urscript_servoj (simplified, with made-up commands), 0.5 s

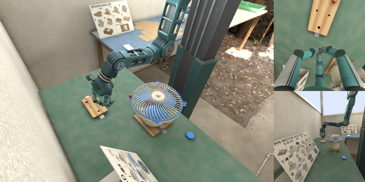R joints -14 3 97 -8 -60 -168, 458 77 901, 0 0 -100, -100 -6 0, 8, tips 0 -11 152, 12 7 152, -11 6 152. Torso joints 828. Base. Camera 531 593 1479, -31 -65 -69, -92 39 5
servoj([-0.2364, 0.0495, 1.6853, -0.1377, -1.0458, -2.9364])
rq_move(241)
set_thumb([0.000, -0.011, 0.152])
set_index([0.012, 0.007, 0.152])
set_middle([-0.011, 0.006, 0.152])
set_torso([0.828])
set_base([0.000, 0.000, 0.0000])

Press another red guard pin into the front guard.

servoj([-0.5542, -0.0060, 2.0177, -0.1387, -1.3344, -2.9390])
rq_move(255)
set_thumb([0.000, 0.000, 0.146])
set_index([-0.003, -0.002, 0.143])
set_middle([0.004, -0.002, 0.143])
set_base([0.000, 0.000, 0.0001])
